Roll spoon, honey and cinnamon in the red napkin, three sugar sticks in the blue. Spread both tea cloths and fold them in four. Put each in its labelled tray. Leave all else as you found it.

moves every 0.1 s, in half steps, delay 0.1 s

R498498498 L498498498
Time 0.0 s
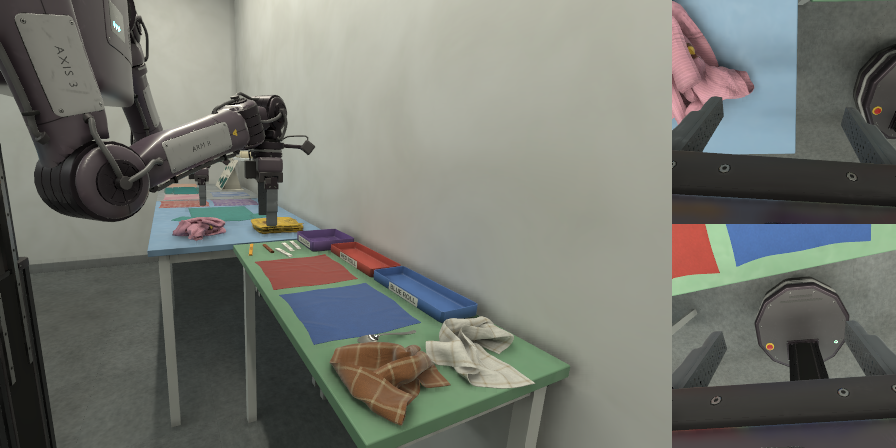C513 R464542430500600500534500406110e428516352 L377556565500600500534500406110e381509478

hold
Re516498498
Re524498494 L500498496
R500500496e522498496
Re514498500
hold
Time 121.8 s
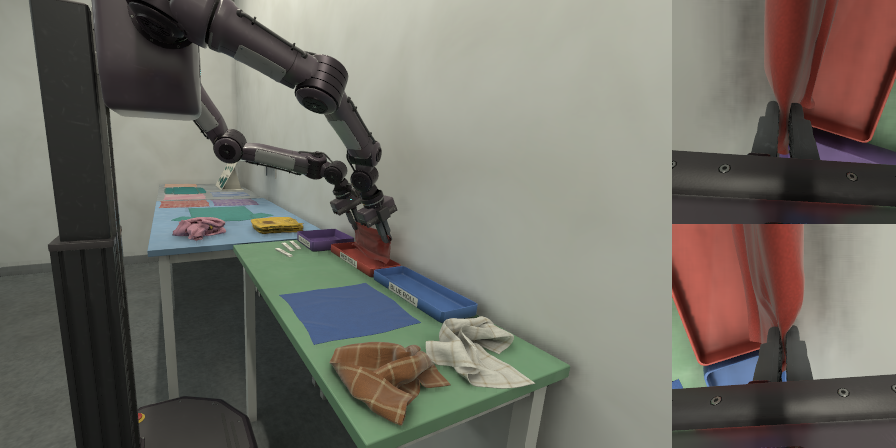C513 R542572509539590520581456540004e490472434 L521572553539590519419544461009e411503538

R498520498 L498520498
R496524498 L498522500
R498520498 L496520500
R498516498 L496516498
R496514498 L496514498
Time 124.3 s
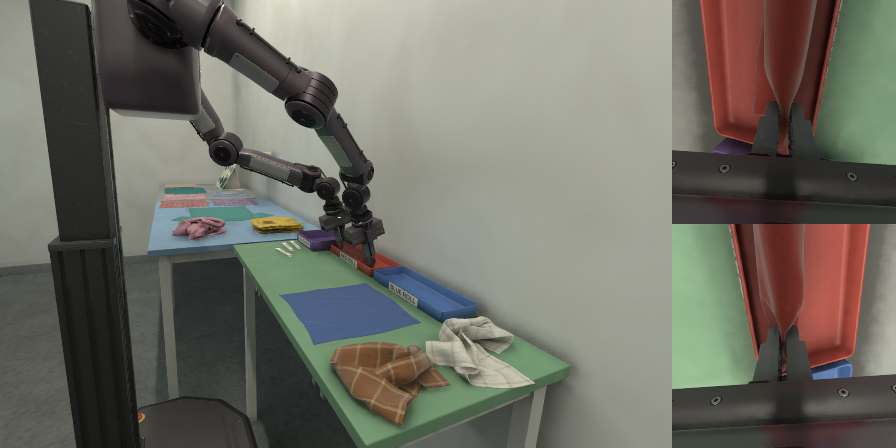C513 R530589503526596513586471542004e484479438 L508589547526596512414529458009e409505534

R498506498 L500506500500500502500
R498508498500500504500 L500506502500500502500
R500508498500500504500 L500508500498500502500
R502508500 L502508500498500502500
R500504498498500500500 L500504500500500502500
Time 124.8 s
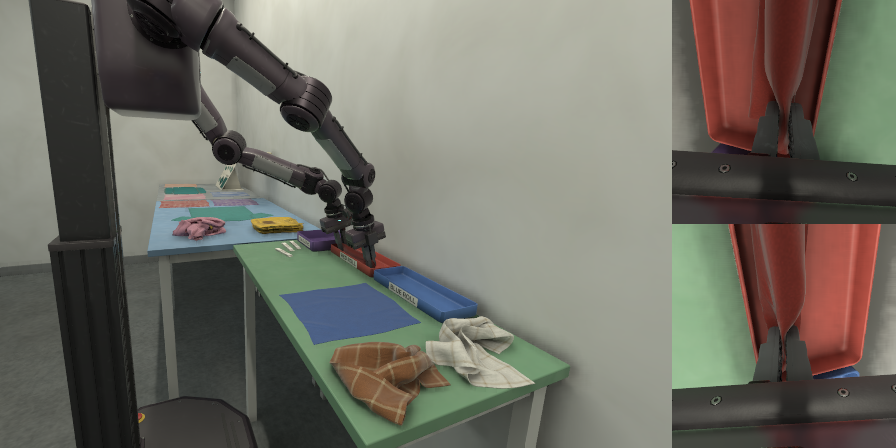C513 R530591503523597512587474543004e480481443 L509592547524596511413526458009e413503534

R498498498
hold
hold
hold
hold
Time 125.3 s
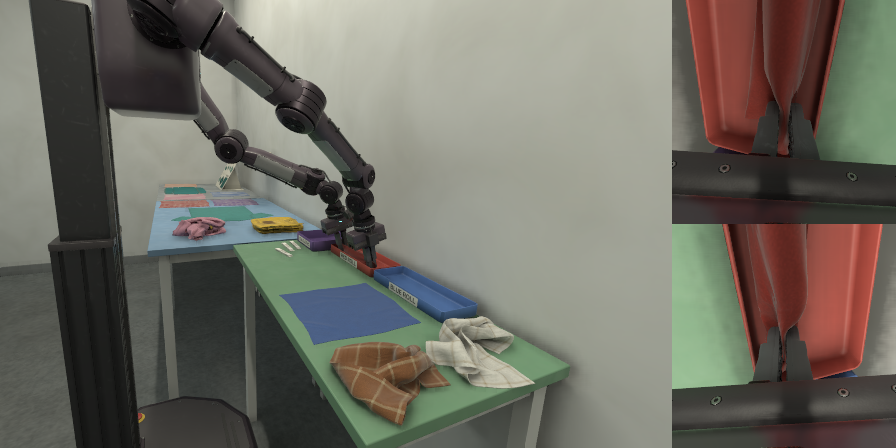C513 R531592504523597511587474543004e479481445 L509592547523597511413526458009e413503533

L498496500
hold
hold
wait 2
Re494510498
hold
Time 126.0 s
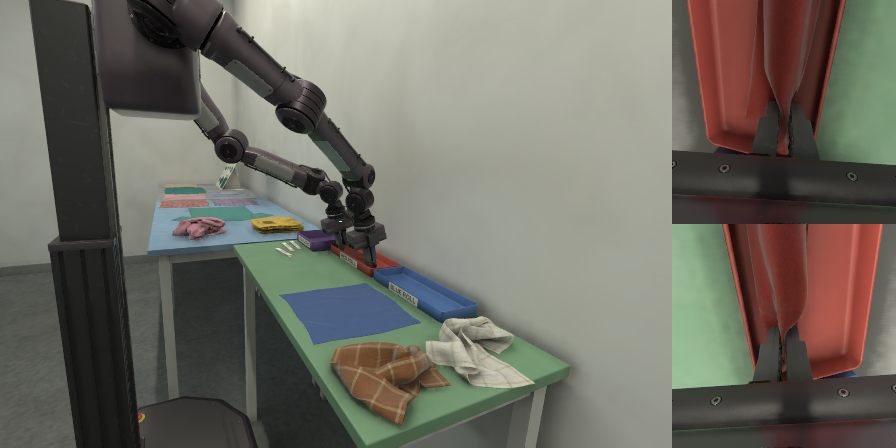C513 R531592504523597511587474543004e479482444 L509592547523597511413526458009e413503534

Re492516494
Re490518490
Re490518490
Re492516492
Re490518492
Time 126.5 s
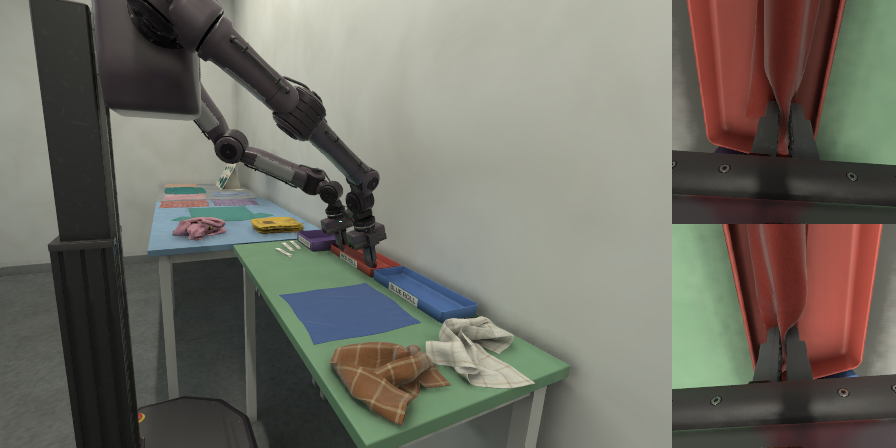C513 R530592504523597511587474543004e478487440 L509592547523597511413526458009e413503534

Re488518492
Re486518492
Re486520492
Re484520494
Re482520496
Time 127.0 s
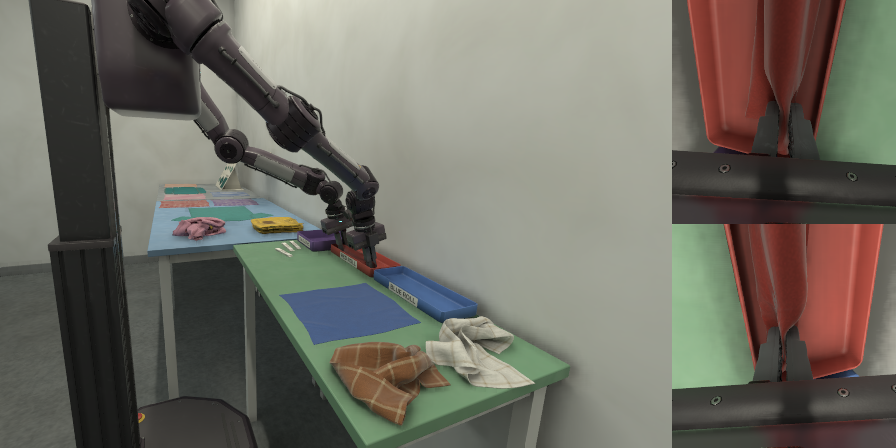C513 R530592503523597511587474543004e474493435 L509592547523597511413526458009e413503533

Re480518498
Re478518500
Re478518502
Re476518504
Re476514508
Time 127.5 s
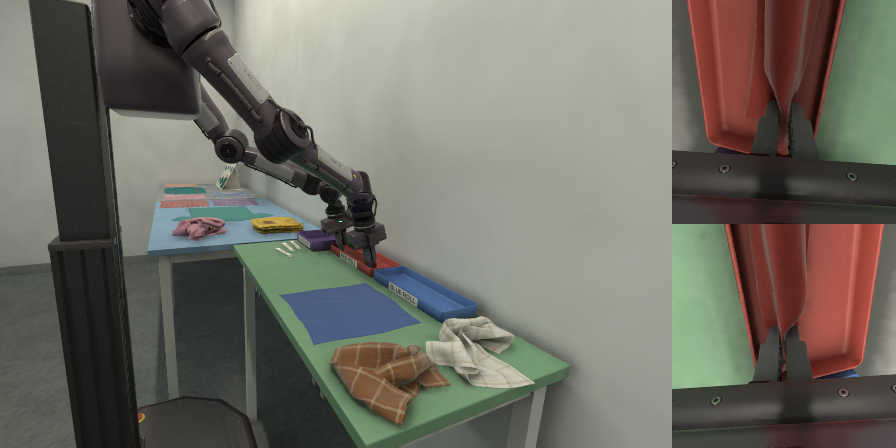C513 R530592503523597511587475543004e468500433 L509592547523597511413526458009e414503533

Re476512510
Re476510514
Re478508516
Re482502518
R500498498498500502500 L502498502498500504500
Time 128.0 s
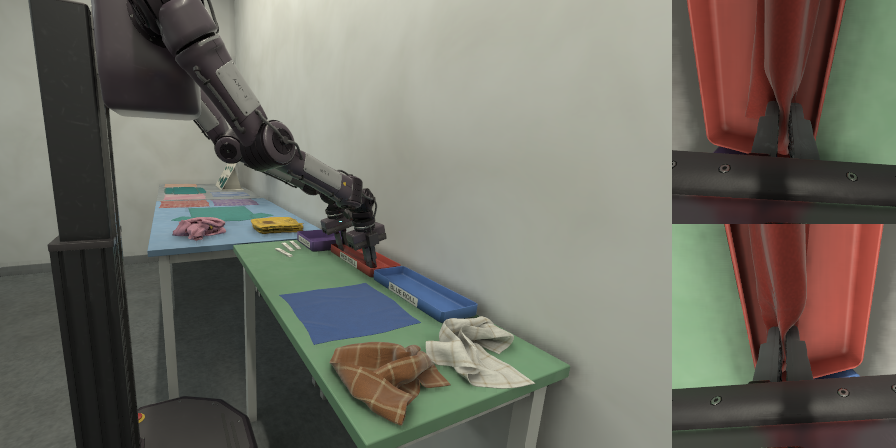C513 R530592503523597511587475543004e461504435 L509592547523597511413526458009e414503533

R502500498496502506500 L504500502496500506500
R504500500496502508500 L506500502496500508500
R504500500496500508500 L504500502498500508500
R502500498496500508500 L504498502498500508500
R498498498496500506500 L500500502496500508500
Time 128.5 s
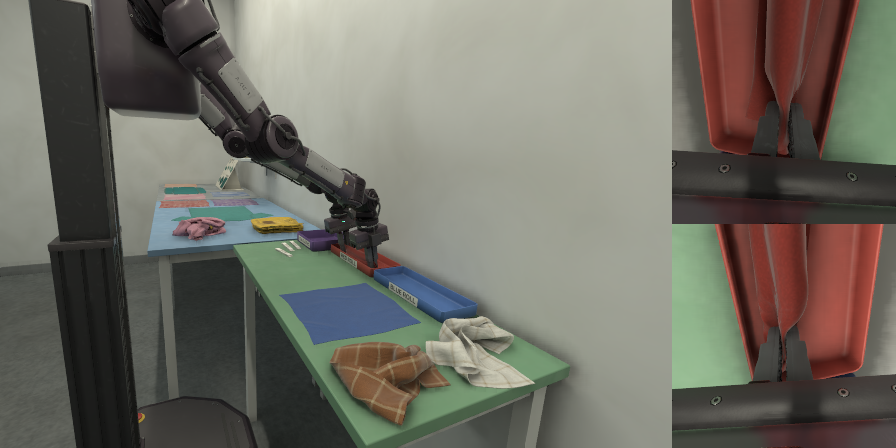C513 R532593504517598508588482543004e466496443 L511593548517598508412519457009e423496532

R496498496498500504500
L496496498
hold
hold
hold
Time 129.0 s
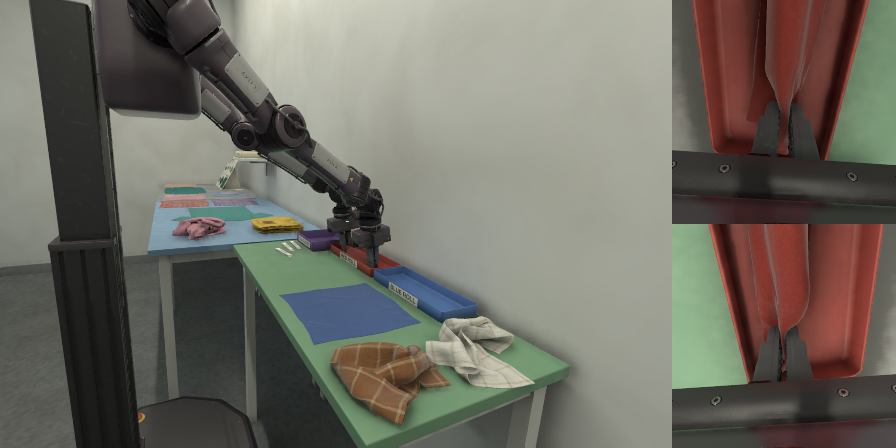C513 R532593504514599507589485543004e467494445 L511593549514599507411516457009e427493531

hold
L494494498
L492492498
L492494498
hold
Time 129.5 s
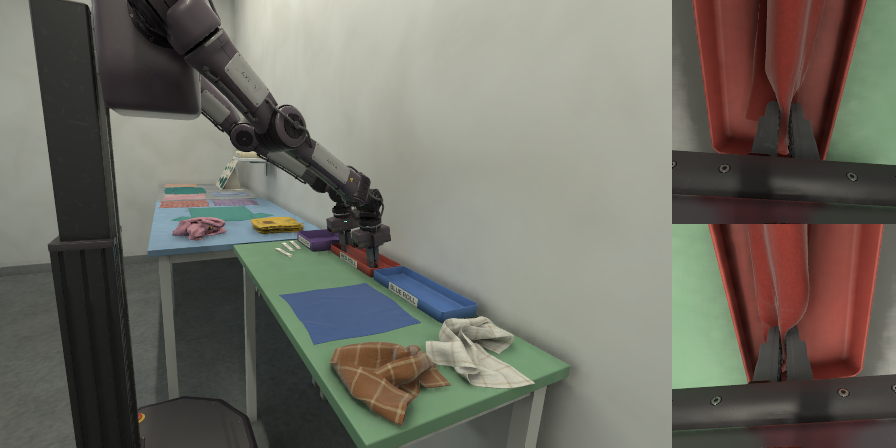C513 R532593504514599507589484543004e467494445 L511593549515599507411516457009e426494531

hold
hold
hold
hold
R496496496500500500510 L496496498
R498496496 L496496498500500500509
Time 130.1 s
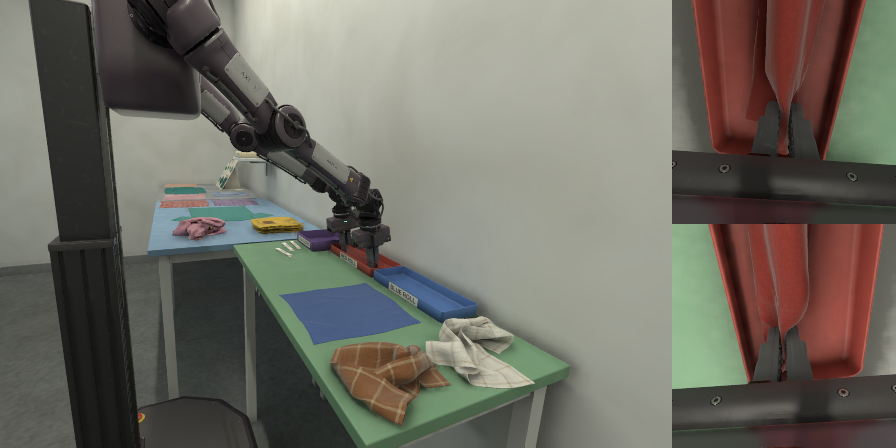C513 R532593504514599507589485543004e468493445 L511593548514599507411516457009e426494531

R498496496 L498496500
R498496498500500500518 L498494500500500500517
hold
Re500500502
L494496498
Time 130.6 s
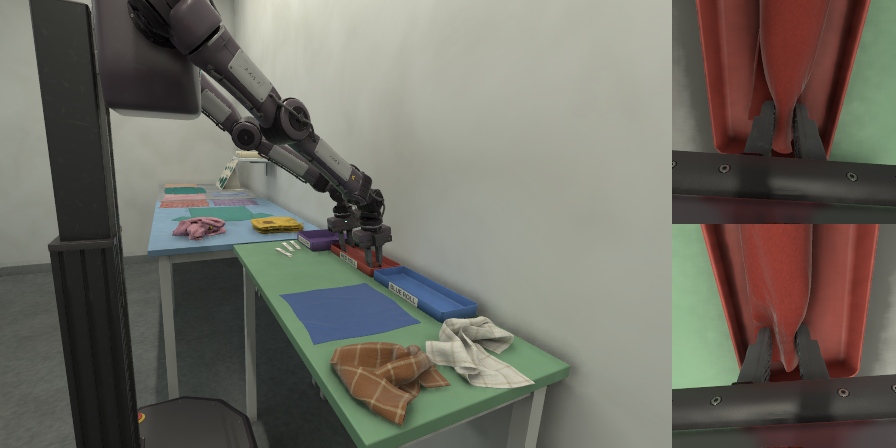C513 R533593505514599507589485543022e469490448 L512593549514599506411516457026e427493531

hold
R496492494 L496492498
R496490492500500500503 L494490500
R496484492500500500503 L492486500
R494476494502500500503 L492478500500500500503
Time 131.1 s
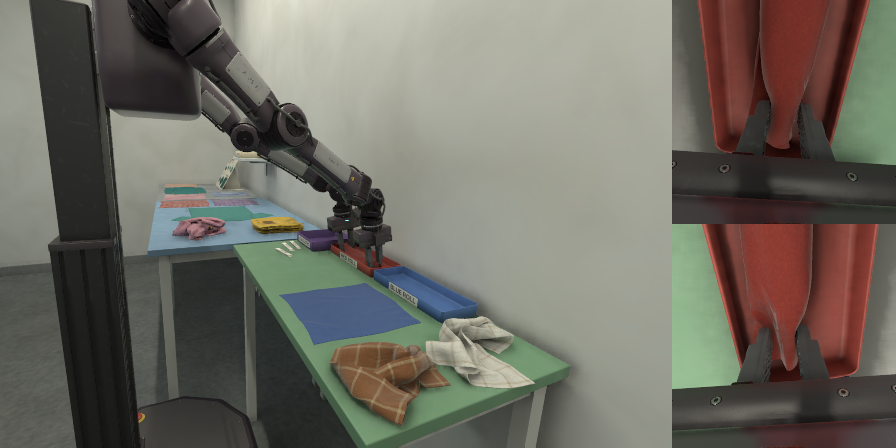C513 R533592504514599506589485543022e468494445 L512592549514599506411516457026e425495532

R494468492502500500503 L490470500
R492466490 L490464498
R494464488 L488464500
R494464488 L486464500500500500503
R490466482498500502500 L478466502498500504500
